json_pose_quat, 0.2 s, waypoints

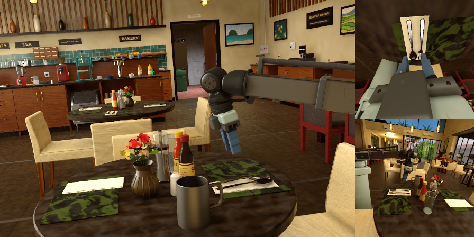R 128 -781 133, -18 14 -97, -64 -77 0, 34. Camera 1006 -337 415, -79 -58 -18, -58 81 -7
{"arm": {"position": [0.128, -0.781, 0.133], "rotation": [0.038, -0.934, 0.338, 0.108], "gripper": 0.034}}

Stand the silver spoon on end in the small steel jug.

{"arm": {"position": [0.154, -0.794, 0.101], "rotation": [0.047, -0.919, 0.373, 0.119]}}
